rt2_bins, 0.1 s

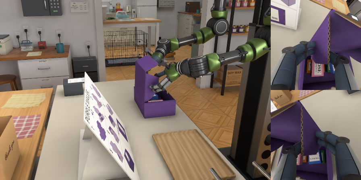R 569 -105 156, 75 24 -62, 6 -95 -30, 0, tips 0 -8 142, 12 8 143, -12 10 144. L 569 98 156, 75 -23 -62, -5 -95 30, 0, tips 0 7 142, 12 -8 143, -12 -11 144. Base. Camera 876 1119 545, -20 -91 -36, -98 22 -1

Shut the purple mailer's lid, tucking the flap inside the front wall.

0 128 128 128 128 128 128 254 128 129 127 128 128 128 128 128 128 128 128 128 128 128 128 255 128 128 128 128 129 127 128 128 128 128 128 128
